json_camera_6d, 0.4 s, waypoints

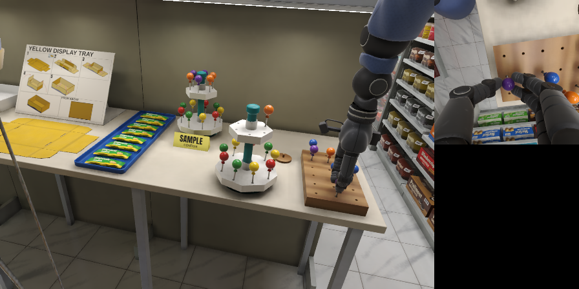R 323 97 745, -5 88 47, 40 -41 82, 16, tips 0 -19 176, 15 19 177, -15 20 178. Base. Camera 464, 5 -88 -46
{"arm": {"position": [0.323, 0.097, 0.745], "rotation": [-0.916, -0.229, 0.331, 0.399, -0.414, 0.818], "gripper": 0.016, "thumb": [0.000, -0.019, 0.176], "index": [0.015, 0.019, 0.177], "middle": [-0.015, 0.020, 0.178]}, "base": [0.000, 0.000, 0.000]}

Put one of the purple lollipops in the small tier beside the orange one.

{"arm": {"position": [0.321, 0.052, 0.726], "rotation": [-0.927, -0.216, 0.306, 0.371, -0.422, 0.827], "gripper": 0.001, "thumb": [0.000, -0.009, 0.172], "index": [0.015, 0.011, 0.175], "middle": [-0.015, 0.012, 0.175]}, "base": [0.000, 0.000, 0.000]}
